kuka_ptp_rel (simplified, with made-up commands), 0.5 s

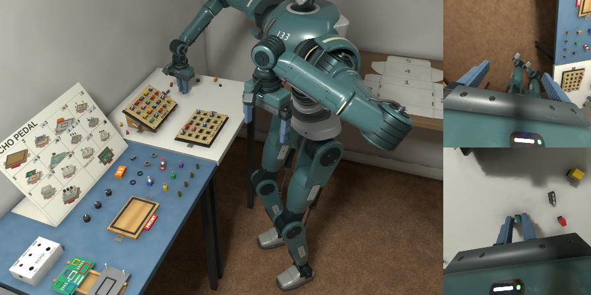R joints 81 82 -115 100 -99 57 -21, 349 -466 870, 0 -1 -100, 67 -74 1, 20. L joints 125 83 -93 128 -66 112 -105, 292 338 1209, 0 0 -100, 43 -90 0, 110. Torso joints 488. Base. Camera 618 1064 1817, -21 -73 -65, -95 31 -4

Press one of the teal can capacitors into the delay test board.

R: PTP_REL {A1 -0.08, A2 0.12, A3 0.05, A4 -0.22, A5 0.64, A6 -0.32, A7 -0.67}
R: GRIP(0.0)
